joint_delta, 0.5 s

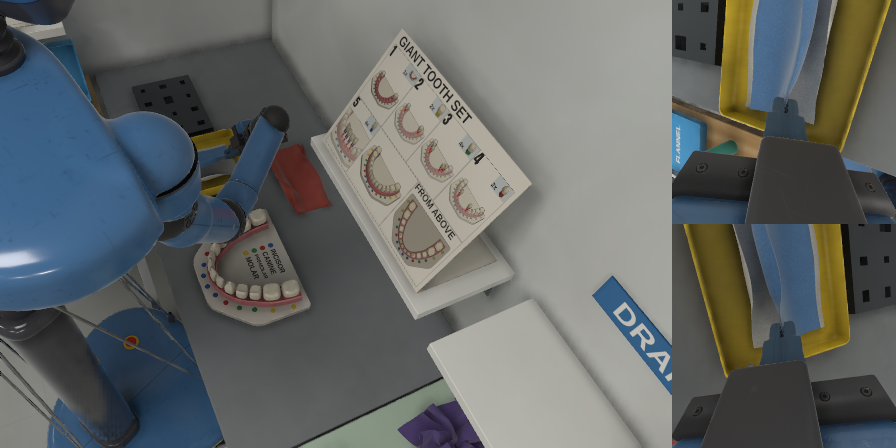R joints -21 27 71 35 -94 -134, 528 91 78, -16 55 -82, 40 80 46, 3. L joints -29 -29 133 -27 -85 -4, 342 185 78, 49 24 -84, -39 -80 -46, 3. Torso joints 674. Base. Camera -205 -684 1252, 51 28 -81, 61 -79 10

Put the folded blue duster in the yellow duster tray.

R496509443454496502502 L519494463570544512502
